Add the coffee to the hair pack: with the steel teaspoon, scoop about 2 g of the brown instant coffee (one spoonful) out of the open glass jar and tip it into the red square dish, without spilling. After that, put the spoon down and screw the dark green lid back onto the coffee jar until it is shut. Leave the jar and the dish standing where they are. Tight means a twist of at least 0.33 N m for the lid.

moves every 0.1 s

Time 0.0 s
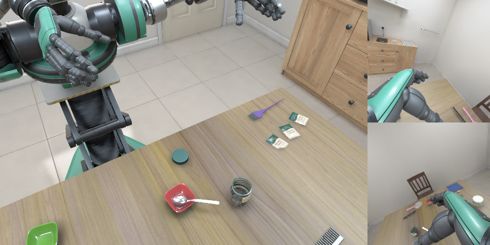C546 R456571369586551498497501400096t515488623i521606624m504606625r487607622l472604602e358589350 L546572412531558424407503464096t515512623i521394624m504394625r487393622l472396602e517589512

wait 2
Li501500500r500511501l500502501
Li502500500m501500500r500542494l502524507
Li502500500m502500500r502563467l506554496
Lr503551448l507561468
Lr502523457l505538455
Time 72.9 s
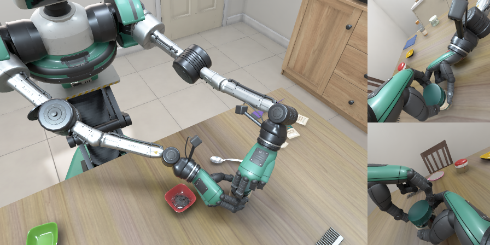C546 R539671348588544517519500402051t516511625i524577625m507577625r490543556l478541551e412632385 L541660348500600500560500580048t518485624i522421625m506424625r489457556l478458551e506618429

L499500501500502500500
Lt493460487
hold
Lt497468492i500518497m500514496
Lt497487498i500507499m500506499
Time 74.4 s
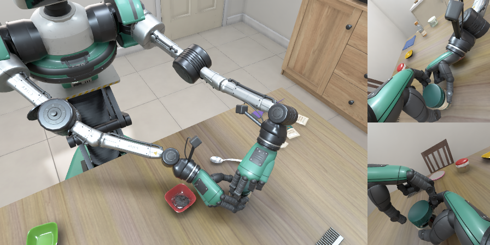C546 R539671348588544518520500402051t514511625i524577625m507578625r490543556l478541551e412631384 L541660348500600500562500579068t515495624i524412625m506414625r490459561l478460556e506617429

Lm500499500r500500502
Lr500500502
Lm500498500r500500502l501500501
Lr500500502l501500501
L500496500l501500501
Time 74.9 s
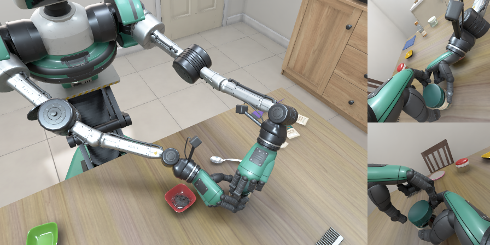C546 R539671348588544518520500402051t514511625i524577625m507578625r490543556l478541551e412631384 L541660348500600500562500579066t515494624i524412625m506413625r490459565l478461559e506617429

Rt503534493i498484497m499485496 L499491500r500501501
Rt501514499i499494499m500494499 L498483502500499500500
Rt500499500i500501500m500501500 L497476506500497500500t500502500i500498500m500498500
Rt500499500i500501500 L493470513500494500500t500508500i500492500m500493500
Rt500499500i500502500m500502500 L487466519500490500500t500508500m500493500
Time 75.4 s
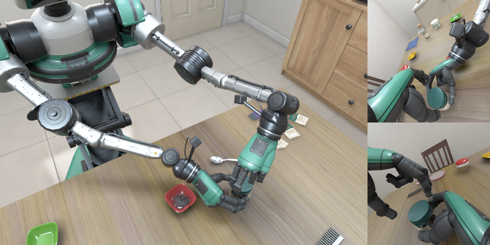C546 R539671348588544518520500402056t515509625i524579625m507580625r490543556l478541551e412631384 L539650351500600500558500581072t515496624i524410625m506409626r490460566l479461559e508622432

Rt500499500i500502500m500502500 L484465524500487500500
Rt500496499i500505500m500505500r500500501l500500501 L482465527500486501500e508522527
Rt500493499i500510500m500510500r500499502l500500503 L485472523501488501500m500499500
Rt500490500i500514501m500514500r500498506l500499503 L489481516501492501500
Rt500489500i499512501m500514500r500499504l501498505 L494490508501496501500
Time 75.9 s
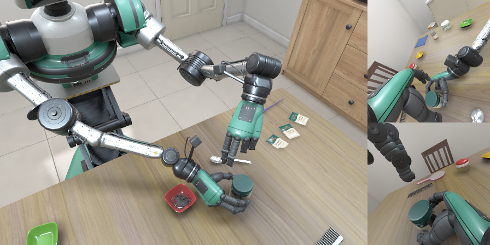C546 R539670349588544518520500402069t515503624i524587625m507588625r490542558l478541553e412631384 L532636362501600500542500591083t515502624i524405625m506404625r490460566l479461559e511632444

Rt500493500i499508500m500508500l501499503
R498499499t500498500r500500502l500500503
R495497499l500500502
R489494498r500500502
R485491497r500500502l501500501e478504476
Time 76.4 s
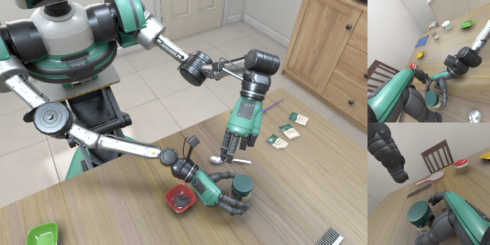C546 R537669348588544518520500402087t514496624i523598625m507598625r490541563l478540558e409633381 L531635363500600501540500592083t515502624i524405625m507404625r490460566l479461559e511632444

R480488496r500500502l501500501e474499470
R477485495e471499471
R472479494r500499501l500499501e466498471
R469473494r500499501e464495472
R467467493e463490472
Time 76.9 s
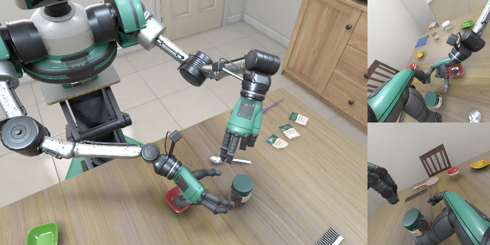C546 R524661345588544518520500402087t514496624i523598625m507598625r490540565l478539559e393632366 L531635363500600501540500592083t515502624i524405625m507404625r490460566l479461559e511632444

R468466493e465488475
R474472494e473488481
R483480496
R491488498 L500499500
hold
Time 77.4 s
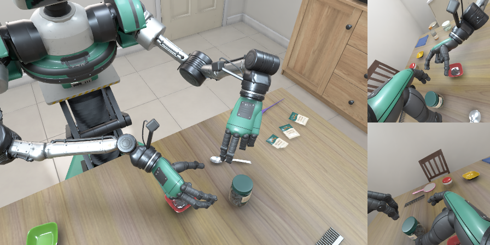C546 R513649343588544518520500402087t514496624i523598625m507598625r490540566l478539559e381627358 L531635363500600501540500592083t515502624i524405625m507404625r490460566l479461559e511632444

hold
hold
hold
hold
hold
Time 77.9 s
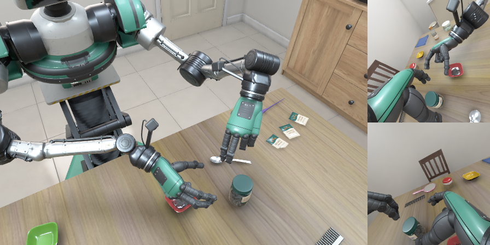C546 R513649343588544518520500402087t514496624i523598625m507598625r490540566l478539559e380627358 L531635363500600501540499592083t515502624i524405625m507404625r490460566l479461559e511632444

hold
hold
hold
hold
hold
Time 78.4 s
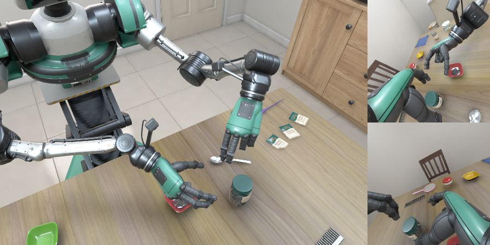C546 R513649343588544518520500402087t514496624i523598625m507598625r490540566l478539559e380627358 L531635363500600501540500592083t515502624i524405625m507404625r490460566l479461559e511632444

hold
hold
hold
hold
hold
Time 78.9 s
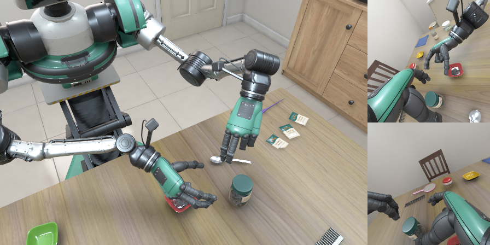C546 R513649343588544518520500402087t514496624i523598625m507598625r490540566l478539559e380627358 L531635363500600501540500592083t515502624i524405625m507404625r490460566l479461559e511632444

done
